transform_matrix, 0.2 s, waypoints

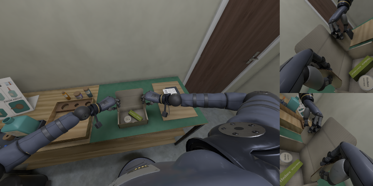R 465 -196 178, 37 27 -89, 62 64 45, 10, tips 14 26 124, 23 49 125, 7 53 126, -10 40 66, -21 39 59. L 504 -12 175, 23 -40 -89, -30 84 -45, 7, tips 14 -31 124, 23 -51 124, 6 -56 124, -10 -40 64, -21 -39 58. Base. Camera 123 -28 726, 60 -24 -76, -37 -93 0
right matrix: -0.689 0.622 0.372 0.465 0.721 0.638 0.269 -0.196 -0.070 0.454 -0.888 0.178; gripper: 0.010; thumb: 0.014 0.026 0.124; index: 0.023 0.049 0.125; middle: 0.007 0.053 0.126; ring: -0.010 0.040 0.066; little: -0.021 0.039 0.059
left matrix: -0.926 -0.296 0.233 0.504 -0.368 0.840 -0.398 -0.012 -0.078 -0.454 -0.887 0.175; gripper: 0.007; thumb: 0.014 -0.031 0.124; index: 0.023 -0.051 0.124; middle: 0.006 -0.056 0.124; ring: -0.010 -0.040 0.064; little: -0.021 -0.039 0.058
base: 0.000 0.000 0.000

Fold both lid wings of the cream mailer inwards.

right matrix: -0.656 0.600 0.457 0.458 0.743 0.622 0.250 -0.192 -0.134 0.503 -0.854 0.172; gripper: 0.000; thumb: 0.016 0.040 0.121; index: 0.023 0.046 0.124; middle: 0.006 0.049 0.122; ring: -0.010 0.040 0.063; little: -0.021 0.039 0.057
left matrix: -0.908 -0.285 0.308 0.496 -0.398 0.816 -0.419 -0.013 -0.132 -0.503 -0.854 0.171; gripper: 0.000; thumb: 0.016 -0.041 0.121; index: 0.022 -0.048 0.123; middle: 0.006 -0.052 0.122; ring: -0.010 -0.040 0.061; little: -0.021 -0.039 0.057
